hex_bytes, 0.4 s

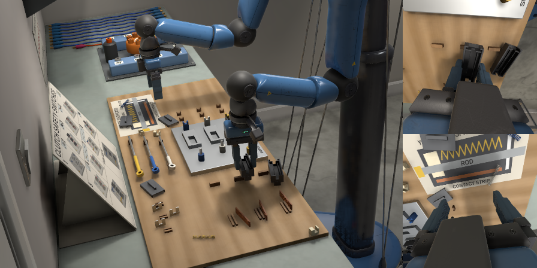R -224 796 1692, 0 100 0, -26 0 97, 94. L 48 808 1224, -1 100 -1, 99 1 13, 33. Base. Camera 890, -4 50 86, 100 8 0

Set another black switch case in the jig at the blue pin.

800800800800800800000B156746CA8A67F4786B0D800800800
